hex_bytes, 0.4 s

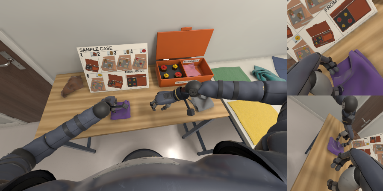R 85 573 271, -14 99 1, -99 -14 4, 28, tips 15 25 124, 23 68 125, 6 69 125, -10 40 66, -22 39 60. L -183 643 310, 0 100 0, 14 0 -99, 34, tips 15 -22 124, 23 -71 125, 6 -71 125, -10 -40 66, -22 -39 60. Base. Head -8 58. Camera 1526, 0 85 53, 100 0 0

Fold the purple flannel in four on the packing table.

800800800800800800B498008008008008008008008008008008008008008008008087F983E800800800A907FF7E080080081A800800820800800800800800800800800800800800800
